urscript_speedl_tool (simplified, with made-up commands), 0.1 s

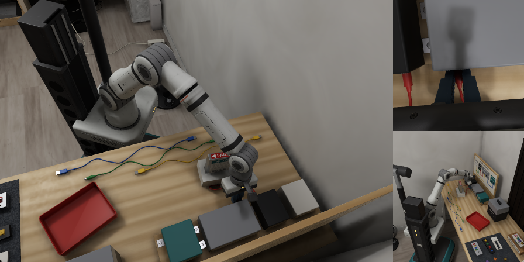R 221 889 302, 10 97 -23, -93 1 -35, 11. Base. Camera 940, 7 84 54, 100 -9 0

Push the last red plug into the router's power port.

speedl(in_tool([0.000, 0.000, 0.000, 0.00, 0.00, 0.00]), a=5)
rq_move(203)
set_base([0.000, 0.000, 0.00])
